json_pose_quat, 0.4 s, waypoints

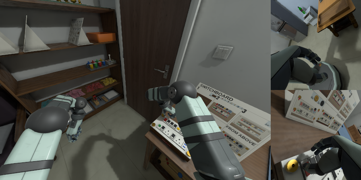R 491 -368 867, 0 -1 -100, -54 -84 1, 33, tips 14 15 105, 20 61 105, 5 61 105, -8 34 55. L 495 239 881, 1 0 -100, 88 -48 1, 31, tips 13 -17 104, 19 -61 106, 5 -61 105, -8 -34 55. Base. Camera 140 -23 1412, 78 -21 -59, -26 -97 0
{"right": {"position": [0.491, -0.368, 0.867], "rotation": [0.003, 0.959, -0.282, 0.001], "gripper": 0.033, "thumb": [0.014, 0.015, 0.105], "index": [0.020, 0.061, 0.105], "middle": [0.005, 0.061, 0.105], "ring": [-0.008, 0.034, 0.055]}, "left": {"position": [0.495, 0.239, 0.881], "rotation": [0.003, 0.861, 0.508, 0.002], "gripper": 0.031, "thumb": [0.013, -0.017, 0.104], "index": [0.019, -0.061, 0.106], "middle": [0.005, -0.061, 0.105], "ring": [-0.008, -0.034, 0.055]}, "base": [0.000, 0.000, 0.000]}

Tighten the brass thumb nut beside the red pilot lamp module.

{"right": {"position": [0.499, -0.364, 0.867], "rotation": [0.000, 0.979, -0.204, -0.003], "gripper": 0.031, "thumb": [0.013, 0.017, 0.104], "middle": [0.005, 0.062, 0.105], "ring": [-0.008, 0.034, 0.056]}, "left": {"position": [0.495, 0.239, 0.880], "thumb": [0.012, -0.017, 0.104]}}
